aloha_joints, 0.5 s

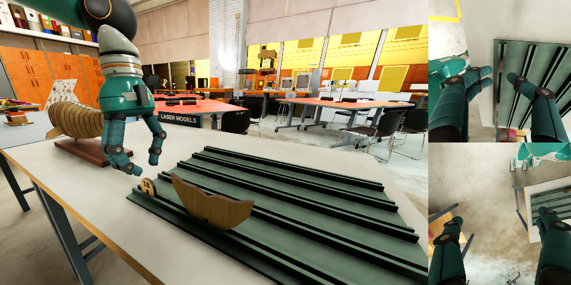R joints 19 147 19 88 -30 109 111, 292 -329 1333, 0 0 -100, 0 100 0, 126, tips 0 -75 146, 12 74 147, -12 74 147. L joints 125 108 -131 135 -82 61 53, 291 337 928, -1 -15 -99, 98 19 -4, 26, tips 0 22 145, 12 -21 147, -12 -21 146. Torso joints 472. Base. Head 41 20. Camera 178 61 1064, 71 62 -34, 66 -75 0
[2.183, 1.885, -2.283, 2.353, -1.433, 1.066, 0.924, 0.20, 0.000, 0.022, 0.145, 0.012, -0.021, 0.147, -0.012, -0.021, 0.146, 0.337, 2.562, 0.331, 1.530, -0.530, 1.906, 1.936, 1.00, 0.000, -0.075, 0.146, 0.012, 0.074, 0.147, -0.012, 0.074, 0.147, 0.472, 0.000, 0.000, 0.000, 0.719, 0.349]

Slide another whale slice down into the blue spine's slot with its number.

[1.973, 1.831, -2.185, 2.336, -1.498, 0.964, 0.924, 0.08, 0.000, 0.014, 0.145, 0.012, -0.012, 0.147, -0.012, -0.013, 0.146, 0.340, 2.562, 0.331, 1.530, -0.530, 1.908, 1.937, 1.00, 0.000, -0.075, 0.146, 0.012, 0.074, 0.147, -0.012, 0.074, 0.147, 0.472, 0.000, 0.000, 0.000, 0.718, 0.349]
